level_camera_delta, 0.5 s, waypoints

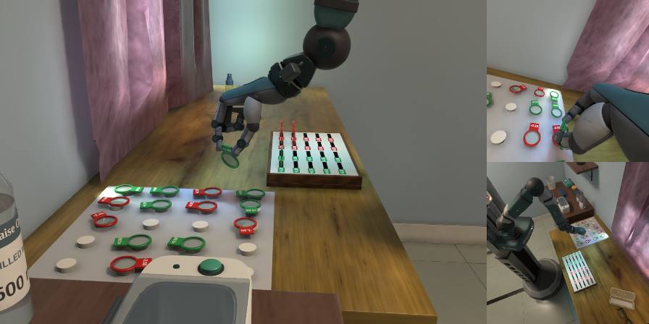R -25 237 762, -28 94 -19, -83 -14 54, 8, tips 15 31 124, 15 63 125, 6 45 62. Base. Camera 354, 0 33 94, 100 0 0

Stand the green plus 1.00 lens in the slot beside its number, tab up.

R585501599452575510492t501509498i501492498m500500501 B500500500
